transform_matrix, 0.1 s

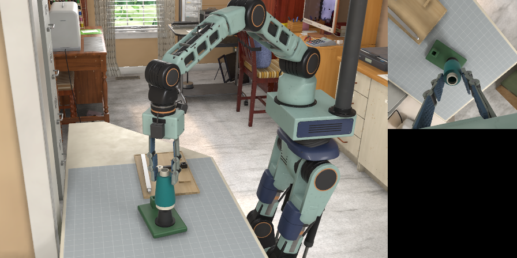R 554 367 170, -1 -1 -100, -86 50 1, 45. Base. Camera 715 1489 791, -19 -90 -39, -98 20 2
matrix: -0.504 -0.864 -0.010 0.554 -0.864 0.504 -0.005 0.367 0.009 0.006 -1.000 0.170; gripper: 0.045
base: 0.000 0.000 0.000

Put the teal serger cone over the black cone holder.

matrix: -0.504 -0.864 -0.009 0.554 -0.864 0.504 -0.004 0.367 0.008 0.006 -1.000 0.144; gripper: 0.034
